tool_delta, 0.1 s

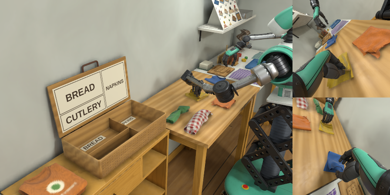R 630 767 1993, -2 100 1, -99 -2 -16, 31, tips 15 24 124, 21 69 126, 4 70 125, -12 70 121, -27 72 109. L 354 874 1710, 11 99 11, -68 16 -72, 0, tips 12 -38 125, 20 -49 125, 4 -46 125, -13 -47 122, -28 -49 109. Base. Camera 1712, 0 46 89, 100 0 0

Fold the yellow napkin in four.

R500500500500500500499t500500500i500500500m500500500l500500500 L502507502507500498500t504479492i500511495m501503498r500500500l500500500 B500500500
